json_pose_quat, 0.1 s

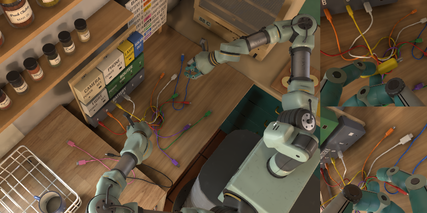R 521 -238 188, 58 28 -77, -69 -33 -64, 21, tips 0 28 100, 12 7 147, -12 7 147. L 512 82 156, 44 -49 -76, 5 -83 56, 14, tips 0 -28 101, 8 0 145, -8 -2 145. Base. Camera 148 435 1333, 27 -36 -89, -77 -64 2
{"right": {"position": [0.521, -0.238, 0.188], "rotation": [0.290, -0.795, 0.501, -0.182], "gripper": 0.021, "thumb": [0.000, 0.028, 0.100], "index": [0.012, 0.007, 0.147], "middle": [-0.012, 0.007, 0.147]}, "left": {"position": [0.512, 0.082, 0.156], "rotation": [0.281, 0.933, 0.091, 0.208], "gripper": 0.014, "thumb": [0.000, -0.028, 0.101], "index": [0.008, 0.000, 0.145], "middle": [-0.008, -0.002, 0.145]}, "base": [0.000, 0.000, 0.000]}

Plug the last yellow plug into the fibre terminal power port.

{"right": {"thumb": [0.000, 0.027, 0.100], "middle": [-0.012, 0.006, 0.147]}, "left": {"position": [0.530, 0.093, 0.168], "rotation": [0.251, 0.911, 0.179, 0.275], "gripper": 0.013, "index": [-0.008, -0.001, 0.136], "middle": [0.007, 0.002, 0.136]}}
